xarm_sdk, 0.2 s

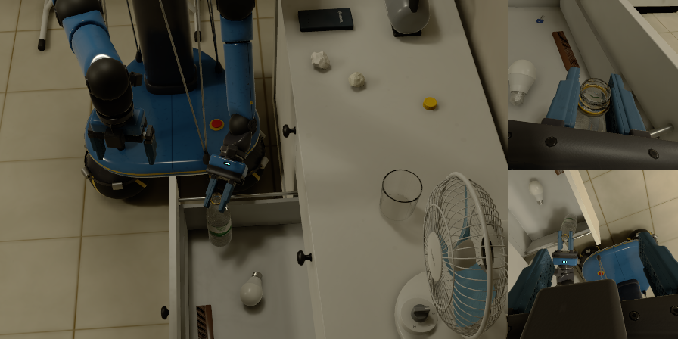R 680 -28 944, 0 0 -100, -19 -98 0, 94. L 560 134 541, 84 -38 -38, -41 -91 0, 30. Camera 1577 178 2143, -57 3 -82, 7 100 -1
right.set_servo_cartesian([680.2, -27.7, 943.5, -179.9, 0.1, -11.1])
right.set_gripper_position(850)
left.set_servo_cartesian([560.4, 134.2, 540.6, 179.9, -67.8, -24.3])
left.set_gripper_position(272)

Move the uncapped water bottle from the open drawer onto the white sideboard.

right.set_servo_cartesian([679.7, -27.6, 944.3, -179.9, 0.0, -11.1])
left.set_servo_cartesian([567.2, 136.9, 561.2, 180.1, -68.1, -24.5])
left.set_gripper_position(1)
